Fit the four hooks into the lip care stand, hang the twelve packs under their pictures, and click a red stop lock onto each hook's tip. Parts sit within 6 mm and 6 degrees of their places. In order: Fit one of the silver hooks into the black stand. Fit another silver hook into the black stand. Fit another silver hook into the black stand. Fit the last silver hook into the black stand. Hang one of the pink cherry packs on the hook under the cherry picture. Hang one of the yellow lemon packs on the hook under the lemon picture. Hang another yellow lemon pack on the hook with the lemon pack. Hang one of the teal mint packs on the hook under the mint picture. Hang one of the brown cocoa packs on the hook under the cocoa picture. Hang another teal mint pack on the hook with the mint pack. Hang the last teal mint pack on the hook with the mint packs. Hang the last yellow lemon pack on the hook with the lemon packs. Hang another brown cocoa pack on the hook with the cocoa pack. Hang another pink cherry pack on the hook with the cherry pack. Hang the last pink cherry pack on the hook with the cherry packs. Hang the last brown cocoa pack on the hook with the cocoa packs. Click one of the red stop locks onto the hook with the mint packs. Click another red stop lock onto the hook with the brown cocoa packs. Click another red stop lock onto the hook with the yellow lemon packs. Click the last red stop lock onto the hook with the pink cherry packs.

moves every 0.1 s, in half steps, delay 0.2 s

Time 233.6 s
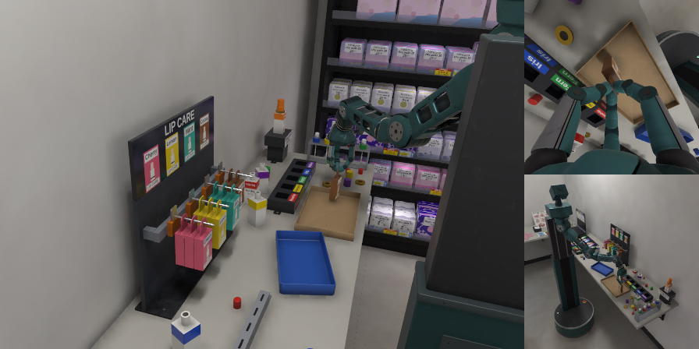C524 R574642588500600500507500400000t500493652i509505652m494504652e601582510

R499416502
R499410497
R487418481
R471432459498498499500
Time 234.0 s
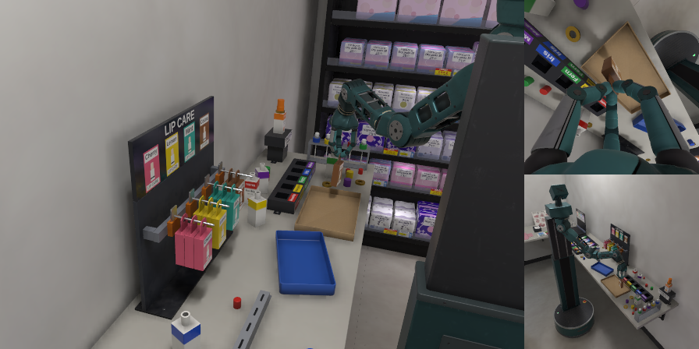C524 R574625588500600500507500400000t500493652i509505652m494504652e601581511

R458446439498496499500
R448456425
R442468417500496500500
R438476411500496500500
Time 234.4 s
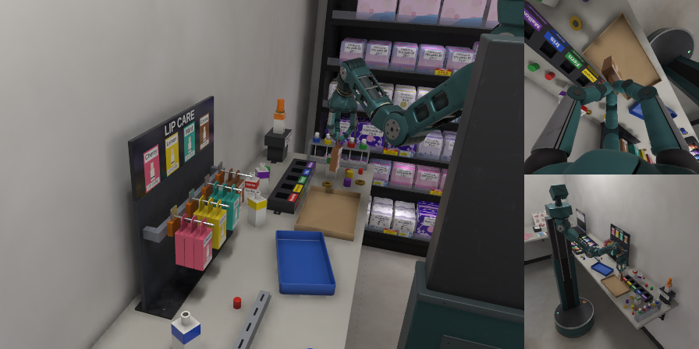C524 R569612581500600500509500400000t500493652i509505652m494504652e597582509

R438484410498496499500
R436490409498494499500
R437496407498494499500
R437500407498494499500
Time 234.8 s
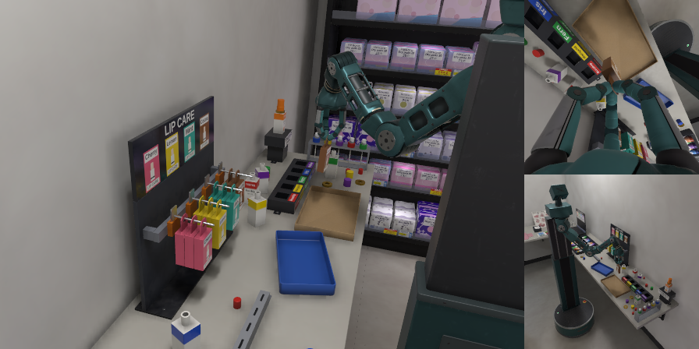C524 R554606560500600501512501401000t500493652i509505652m494504652e589586498

R437504407498494499500
R434506408499494497500
R436510409499496497500
R434512410499496497500
